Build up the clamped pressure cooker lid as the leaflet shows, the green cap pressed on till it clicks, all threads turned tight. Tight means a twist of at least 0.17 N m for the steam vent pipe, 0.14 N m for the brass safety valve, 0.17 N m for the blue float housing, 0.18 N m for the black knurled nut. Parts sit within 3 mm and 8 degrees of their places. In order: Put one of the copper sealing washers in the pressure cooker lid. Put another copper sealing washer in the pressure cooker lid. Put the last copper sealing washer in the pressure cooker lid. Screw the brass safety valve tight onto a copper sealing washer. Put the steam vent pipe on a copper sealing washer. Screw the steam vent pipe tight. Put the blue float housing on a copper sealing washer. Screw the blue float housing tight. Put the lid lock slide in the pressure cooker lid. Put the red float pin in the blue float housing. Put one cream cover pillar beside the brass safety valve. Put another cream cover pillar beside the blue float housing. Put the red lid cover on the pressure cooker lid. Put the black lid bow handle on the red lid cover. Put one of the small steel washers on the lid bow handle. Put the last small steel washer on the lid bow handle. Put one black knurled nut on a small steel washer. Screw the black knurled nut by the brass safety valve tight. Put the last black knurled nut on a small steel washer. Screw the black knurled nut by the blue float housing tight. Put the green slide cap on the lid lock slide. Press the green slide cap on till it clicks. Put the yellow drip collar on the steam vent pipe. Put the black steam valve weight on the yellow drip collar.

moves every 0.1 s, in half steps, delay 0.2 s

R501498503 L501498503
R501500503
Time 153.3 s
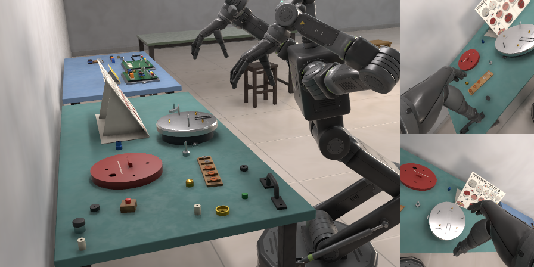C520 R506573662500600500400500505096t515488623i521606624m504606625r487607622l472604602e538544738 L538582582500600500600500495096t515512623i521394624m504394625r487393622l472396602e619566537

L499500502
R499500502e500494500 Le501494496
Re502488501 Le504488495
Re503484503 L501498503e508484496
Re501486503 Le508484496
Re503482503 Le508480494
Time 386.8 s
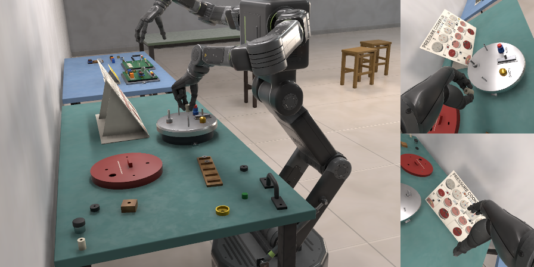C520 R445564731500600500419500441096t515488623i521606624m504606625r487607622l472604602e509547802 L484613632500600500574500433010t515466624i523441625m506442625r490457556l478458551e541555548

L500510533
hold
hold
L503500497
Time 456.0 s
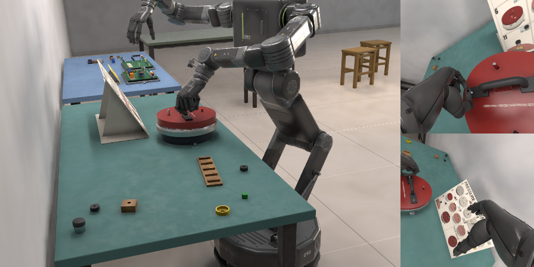C520 R437564730500600500447500415096t515488623i521606624m504606625r487607622l472604602e470547819 L483625644500600500579500561004t518467606i518441608m506455564r490459558l478459552e561564605

L502508499
L503506500
hold
hold
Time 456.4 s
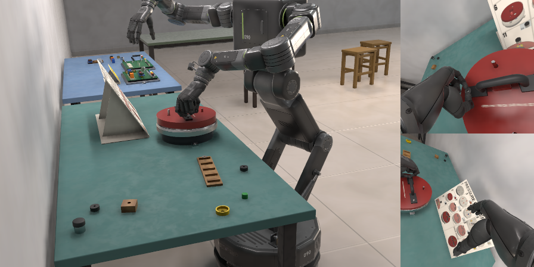C520 R437564730500600500447500415096t515488623i521606624m504606625r487607622l472604602e470547819 L483627644500600500579500561004t518467606i518441608m506455564r490459558l478459552e561565606

hold
L503504500
L503508500t501498499r500499500
Lt500499500i500501500
Lt500501500i500499500r500501500
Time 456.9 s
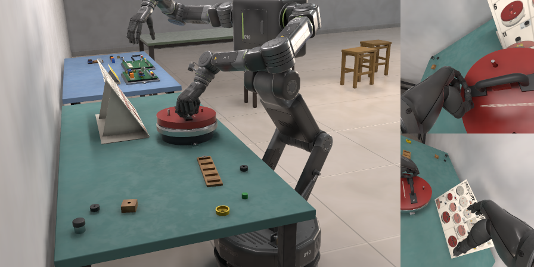C520 R437564730500600500447500415096t515488623i521606624m504606625r487607622l472604602e470547819 L483628644500600500579500561004t518467606i518441608m506455564r490459558l478459552e561566606

L502496499t500502500i500498500r500501500
Lt500503500i500497500
L502496499t500503500i500497500
Lt500506501i499493500m500501504r500500502l500501501
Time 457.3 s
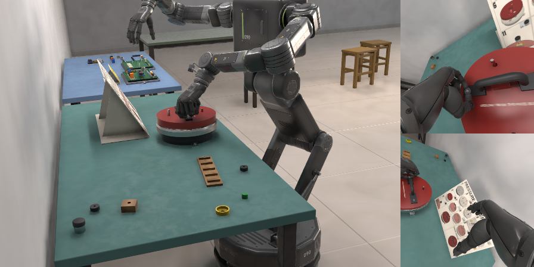C520 R437564730500600500447500415096t515488623i521606624m504606625r487607622l472604602e470547819 L483629644500600500580500561006t518468606i518440608m506455564r490459558l478459552e561566606

Lt499504500m500500506l501503503
Lm500500506r500501506l501502505
L503486500m500500506l500500504
L503464500r500500502l500500502e496476495
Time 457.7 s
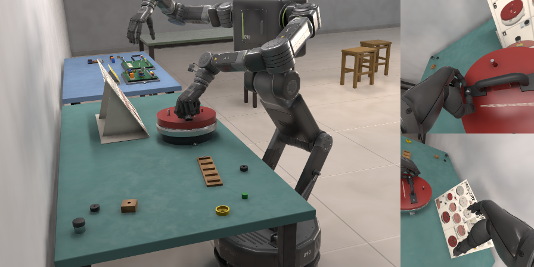C520 R437564730500600500447500416096t515488623i521606624m504606625r487607622l472604602e470547819 L483629644500600500579500561015t517474607i517433608m506456569r490459560l479461554e561566606

L508450481500492500500t500499500r500500502l500500502
L517454448500478500500i500501500m500500501r500500502
L527474419500466500500r500500502
L531492402500460500500l500500501e540492480
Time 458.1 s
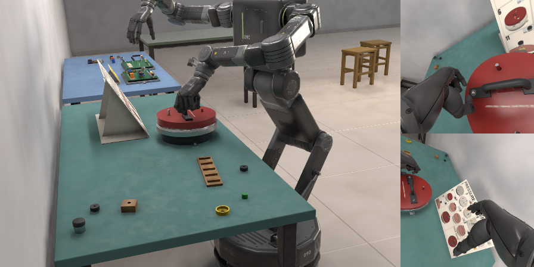C520 R437564730500600500447500415096t515488623i521606624m504606625r487607622l472604602e470547819 L483622642500600500577500564014t517474606i517432608m506456574r490460564l478461558e561563605

L533510398500458500500r500500501e536494484
L532518399500458500500e535502487
L533528401500458500500e534512491
L531538405499460498500e531518493
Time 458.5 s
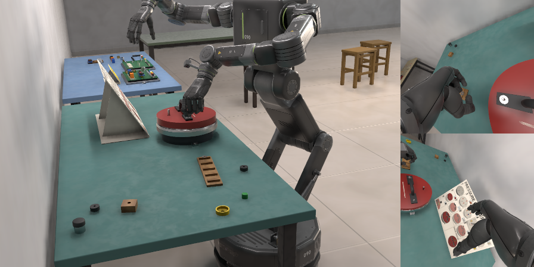C520 R437564730500600500447500415096t515488623i521606624m504606625r487607622l472604602e470547819 L489621623500600500557500582013t517473606i517433608m506456574r490460566l478461559e569561601

L529550412499462498500e517522499
L525560426498464501500e510526502
L518564446498470501500
L512564467500478500500
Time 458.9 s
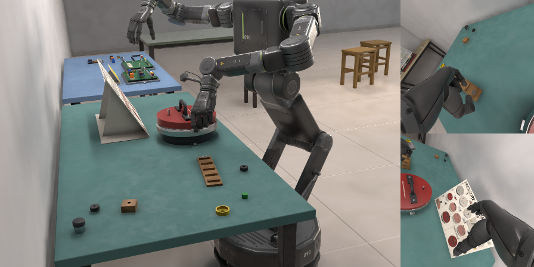C520 R437564730500600500447500415096t515488623i521606624m504606625r487607622l472604602e470547819 L495630604501600500532499595013t517473606i517433608m506456574r490460566l478461559e575564599

L506548485500486500500
hold
L503504500
L503498500
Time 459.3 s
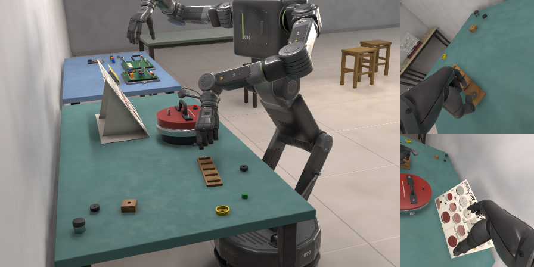C520 R437564730500600500447500415096t515488623i521606624m504606625r487607622l472604602e470547819 L497641598500600500518500598013t517473606i517433608m506456574r490460566l478461559e575570601

hold
L503500500
L504512502
L506526501
L506536501
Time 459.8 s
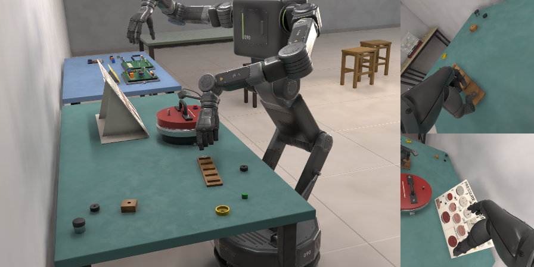C520 R437564730500600500447500415096t515488623i521606624m504606625r487607622l472604602e470547819 L497642598500600500518500598013t517473606i517433608m506456574r490460566l478461559e574570601

L504536499
L503530500
L502520499
hold
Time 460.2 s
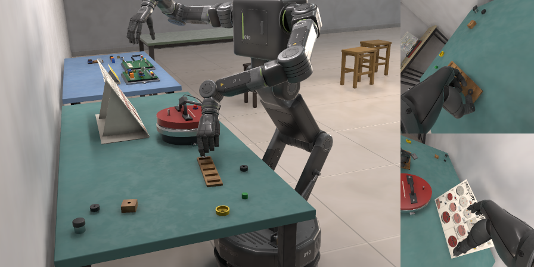C520 R437564730500600500447500415096t515488623i521606624m504606625r487607622l472604602e470547819 L497648598500600500518500598013t517473606i517433608m506456574r490460566l478461559e574574602

L503502500
hold
Lt501495500i501505500
hold
Li500505500
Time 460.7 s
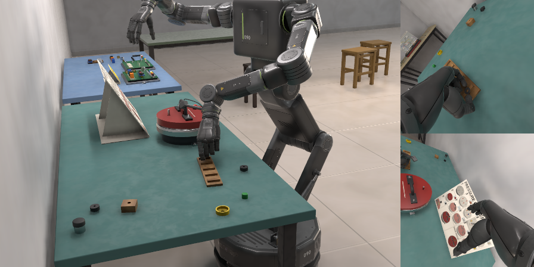C520 R437564730500600500447500415096t515488623i521606624m504606625r487607622l472604602e470547819 L497651598500600500518500598013t517473606i517433608m506456574r490460566l478461559e574575603

Lt500498500i500505500
Li501505500
Li500501500
Lt500500499i500502499r500500499
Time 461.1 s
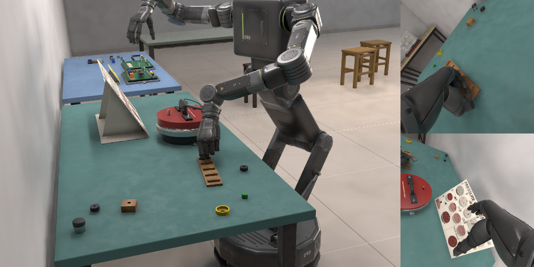C520 R437564730500600500447500415096t515488623i521606624m504606625r487607622l472604602e470547819 L497651598500600500518500598005t518468606i518439608m506456574r490460566l478461559e574575603

Lt500498498i500503498m500500497r500500497l501499498
hold
Lt501496499i501504499m500500497r500500497l501499497
Lm500500497r500500497
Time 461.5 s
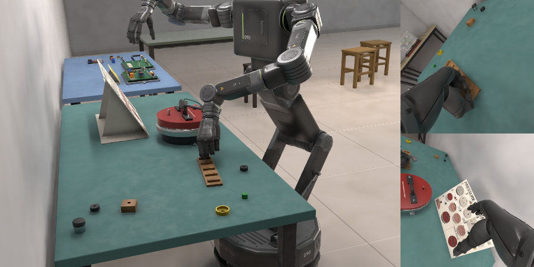C520 R437564730500600500447500415096t515488623i521606624m504606625r487607622l472604602e470547819 L497651598500600500518500598005t518468606i518441608m506456573r490460565l478461559e574575603

Lm500500497r500500497l500500498
Li500504498m500500497r500500497l500500498
L502498499
L502480499500504500500m500500497r500499498l500499498e502484493
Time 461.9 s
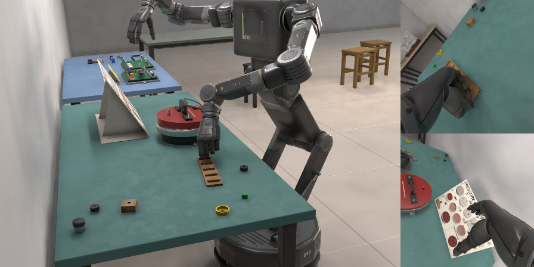C520 R437564730500600500447500415096t515488623i521606624m504606625r487607622l472604602e470547819 L497651598500600500518500598004t518467606i519442608m507456569r490460561l479460555e574575603

L502456499500508500500e510470487
L499428506500518500500e518458480
L499412514500528500500t500496498i501504499m500499499r500499499l500500499e524452478
L493402529500538500500
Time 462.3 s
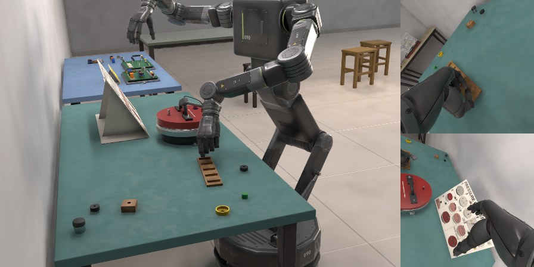C520 R437564730500600500447500415096t515488623i521606624m504606625r487607622l472604602e470547819 L497647598500600500521500598003t518467607i518442608m507456565r490459559l478459553e575572602

L487400544500544500500
L481406562500548500500
L480420573500552500500
L475430583502556499500e489462496
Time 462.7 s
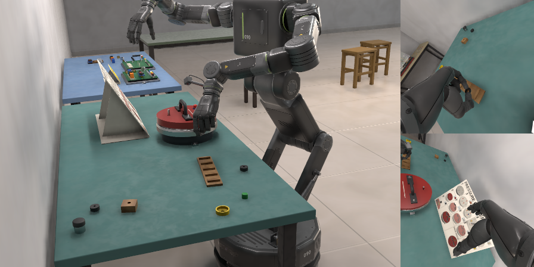C520 R437564730500600500447500415096t515488623i521606624m504606625r487607622l472604602e470546819 L496628604500600500544500590003t518467606i519442609m507455564r490458558l478459552e579563598

L474442588502556499500e482466500
L471454594503556500500e473472504
L472462595501556502500
L472470595501558502500
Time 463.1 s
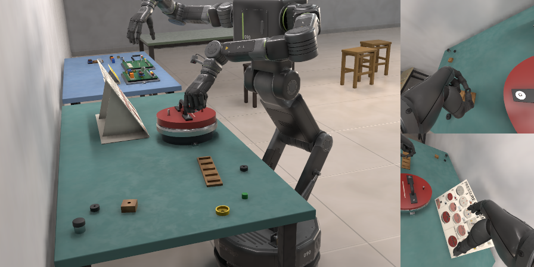C520 R437564730500600500447500415096t515488623i521606624m504606625r487607622l472604602e470547819 L491614620500600499574500568003t518467606i519442609m507455564r490458558l478459552e577556597

L472476598501558502500
L472484598502558499500
L472488598500558500500e451490519
L470494596501558502500e449492523
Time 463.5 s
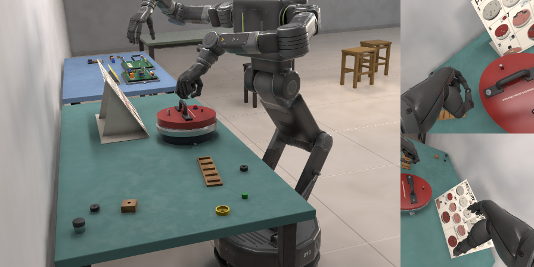C520 R437564730500600500447500415096t515488623i521606624m504606625r487607622l472604602e470547819 L484608640500600500594500533003t518467606i519442609m507455564r490458558l478459552e570553599

L470500596501558502500e447498527
L472508598503558500500e444506533
L472516595502556499500e443506534
L474526588501554502500
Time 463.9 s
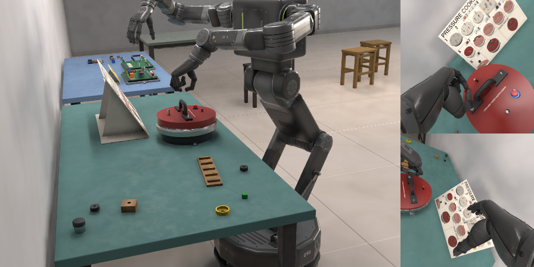C520 R437564730500600500447500415096t515488623i521606624m504606625r487607622l472604602e470546819 L478607660500600499600500493003t518467606i519442609m507455564r490458558l478459552e560551604

L478534577501548502500
L486544555501538502500
L492546532501528502500
L499530514
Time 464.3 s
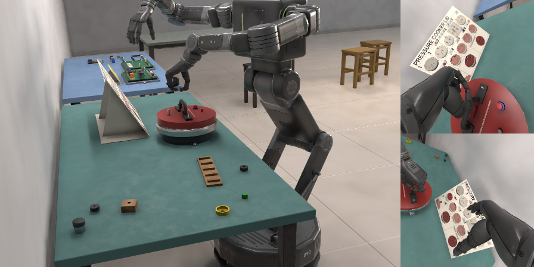C520 R437564730500600500447500415096t515488623i521606624m504606625r487607622l472604602e470547819 L472612678500600500590500457003t518467606i519442609m507455564r490458558l478459552e549554611

L501510504
L502500499500500500500
hold
hold
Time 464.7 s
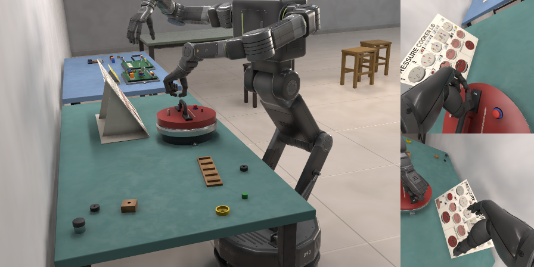C520 R437564730500600500447500415096t515488623i521606624m504606625r487607622l472604602e470547819 L471618682500600500584500446003t518467606i519442609m507455564r490458558l478459552e546558614

hold
L504514499
L504530499
L504536499
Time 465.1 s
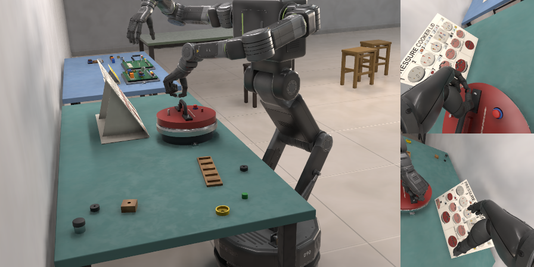C520 R437564730500600500447500415096t515488623i521606624m504606625r487607622l472604602e470547819 L471619682500600500584500446003t518467606i519442609m507455564r490458558l478459552e546558614

L503528500
L503518500
L503512500
L502508499e497496503
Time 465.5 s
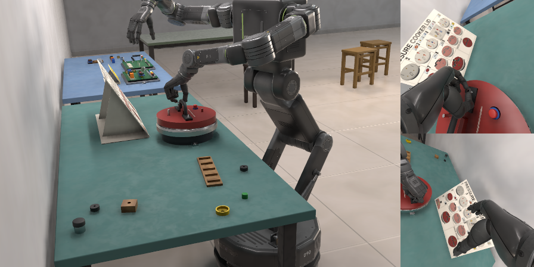C520 R437564730500600500447500415096t515488623i521606624m504606625r487607622l472604602e470547819 L471625682500600500584500446003t518467606i519442609m507455564r490458558l478459552e546562615

L502508499e497496503
Le497498503
Lt500496498i501505497r499499500
hold
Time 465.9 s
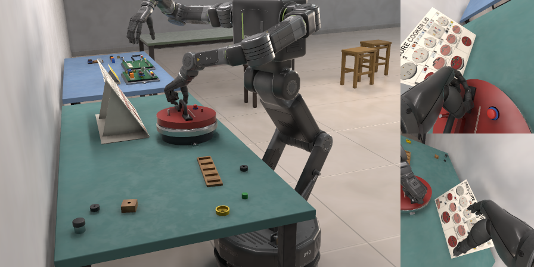C520 R437564730500600500447500415096t515488623i521606624m504606625r487607622l472604602e470547819 L471628682500600500584500446003t518467606i519442609m507455564r490458558l478459552e546562615

hold
L503502500
L503506500
Lt500499499i500502498m500501502r500501501l501500502
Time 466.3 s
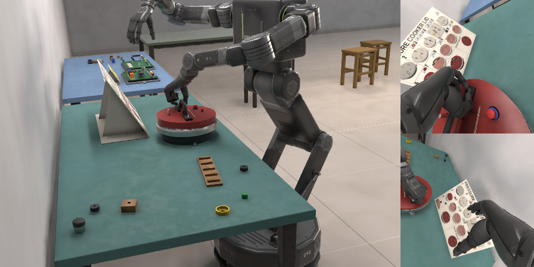C520 R437564730500600500447500415096t515488623i521606624m504606625r487607622l472604602e470547819 L471628682500600500584500446003t518467606i519442608m507455564r489458558l478459552e546562615

Lt499503500i499495499m500501506r501502503l501502503
Lt499507501i498491499m500502508r500502507l500501504
Lt499507500i498490500m500500507r500501506l500501503
Lt500504500i499495500r500500504
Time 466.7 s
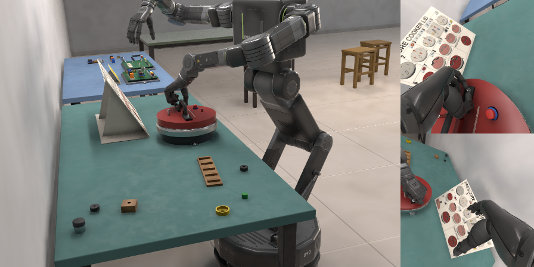C520 R437564730500600500447500415096t515488623i521606624m504606625r487607622l472604602e470547819 L471629683500600500584500446005t517468606i518440607m507456569r490459560l479460554e546563615

Lr500500502l500500502
hold
L502488499l501500502
L502474499
L502458499
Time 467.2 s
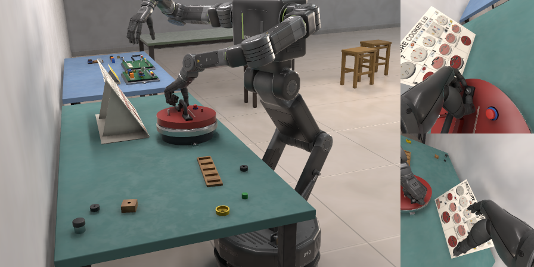C520 R437564730500600500447500415096t515488623i521606624m504606625r487607622l472604602e470547819 L471629683500600500584500446015t517474606i517432607m507456574r490460566l478461558e546563615

L503448500l500500501
L503452500
hold
hold
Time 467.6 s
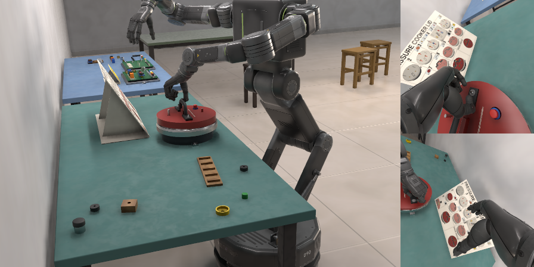C520 R437564730500600500447500415096t515488623i521606624m504606625r487607622l472604602e470547819 L471622682500600500584500446015t517474607i517432607m507456574r490460566l479461559e546559614

L503498497
hold
Li500500501
Lt500502504i500496506m499500504
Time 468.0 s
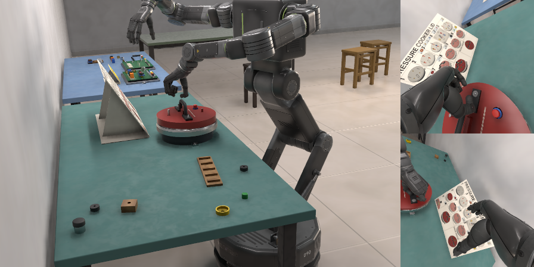C520 R437564730500600500447500415096t515488623i521606624m504606625r487607622l472604602e470547819 L471619682500600500584500446015t517474606i517432607m507456574r490460566l479461560e546558614

Lt501512513i500484515m499496522
Lt500525517i502472516m498473543
Lt500530512i504472509m499448544
Lt499525503i506481501m499446525
L503498500t498513498i505491498m502468505
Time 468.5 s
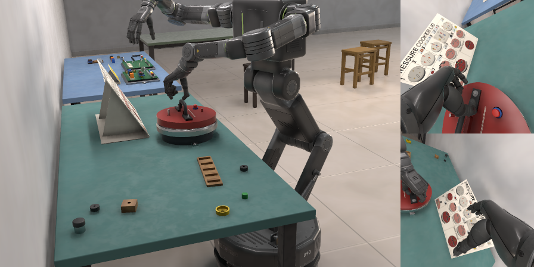C520 R437564730500600500447500415096t515488623i521606624m504606625r487607622l472604602e470547819 L471619682500600500584500446040t518487620i517414624m505450600r490460566l479461560e546558614

Lt498506498i503497499m502485499
hold
Lt499501500
hold
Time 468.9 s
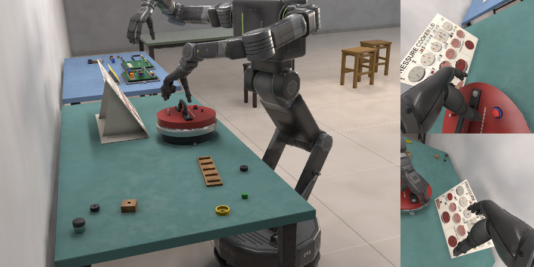C520 R437564730500600500447500415096t515488623i521606624m504606625r487607622l472604602e470547819 L471619682500600500584500446096t516511623i523397625m506397625r490460566l479461560e546558614

hold
hold
L508476488500496500500t500497501i500502500m500504500
L517456470500488500500t500492501i500507500m500509500
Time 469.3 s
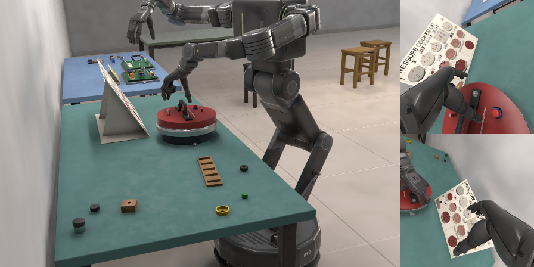C520 R437564730500600500447500415096t515488623i521606624m504606625r487607622l472604602e470547819 L471619682500600500584500446096t515512623i524397625m506394625r490460566l479461560e546558614

L531448443498480501500t500489501i500509500m500513500
L545456422500476500500t500488500i500508499m500513500e563472454
L552464406500472500500t500489500i500509499m500512500e579476448
L554476402500470500500t500488500i500511500m500512500e585480452
